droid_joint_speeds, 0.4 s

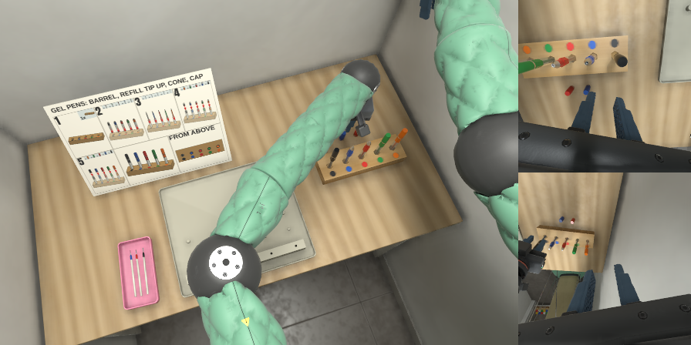R joints 107 -13 114 46 52 100 -46, 993 -385 413, -30 -8 -95, 28 -96 0, 30. L joints 89 4 -99 64 92 -81 -143, 903 -168 166, -1 0 -100, 38 92 0, 28. Torso joints 727. Base. Camera 534 220 1068, 34 -14 -93, -38 -92 0

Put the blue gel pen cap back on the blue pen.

[0.01, -0.01, 0.00, 0.02, 0.00, 0.00, -0.01, 0.73, -0.19, -0.34, -0.07, -0.59, -0.03, 0.13, -0.24, 0.75, -0.003, 0.000, 0.000, 0.000]
